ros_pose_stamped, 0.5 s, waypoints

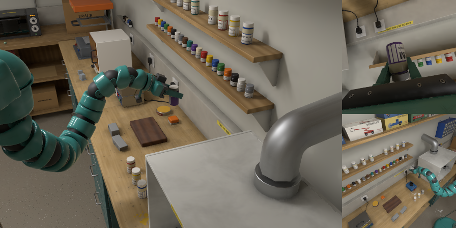R 718 -407 421, 59 -65 -47, 74 67 0, 39. Camera -415 -880 1041, 79 35 -50, 40 -92 -1
pose: {position: {x: 0.7178, y: -0.4074, z: 0.4210}, orientation: {x: 0.347, y: 0.784, z: -0.210, w: 0.470}}
gripper: {position: 0.0393}

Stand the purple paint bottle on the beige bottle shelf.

pose: {position: {x: 0.6978, y: -0.5313, z: 0.5703}, orientation: {x: 0.342, y: 0.785, z: -0.205, w: 0.474}}
gripper: {position: 0.0351}
